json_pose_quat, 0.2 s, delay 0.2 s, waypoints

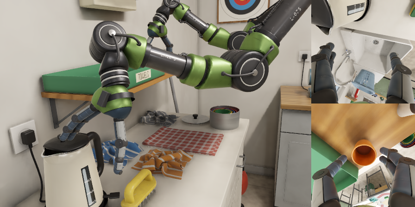R 676 41 387, -1 1 -100, -58 -82 0, 78, tips 0 -48 145, 12 47 147, -12 47 147. L 532 686 250, 33 34 -88, -94 6 -33, 126, tips 0 75 145, 12 -74 147, -12 -74 147. Base. Camera 176 1068 482, 44 -86 -26, -89 -44 -5
{"right": {"position": [0.676, 0.041, 0.387], "rotation": [0.003, -0.953, 0.304, 0.004], "gripper": 0.078, "thumb": [0.000, -0.048, 0.145], "index": [0.012, 0.047, 0.147], "middle": [-0.012, 0.047, 0.147]}, "left": {"position": [0.532, 0.686, 0.250], "rotation": [0.247, -0.685, 0.686, 0.004], "gripper": 0.126, "thumb": [0.000, 0.075, 0.145], "index": [0.012, -0.074, 0.147], "middle": [-0.012, -0.074, 0.147]}, "base": [0.000, 0.000, 0.000]}

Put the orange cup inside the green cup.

{"right": {"position": [0.675, 0.041, 0.380], "rotation": [0.005, -0.953, 0.304, 0.003], "index": [0.012, 0.047, 0.146]}, "left": {"rotation": [0.248, -0.685, 0.686, 0.003]}, "base": [0.000, 0.000, -0.001]}
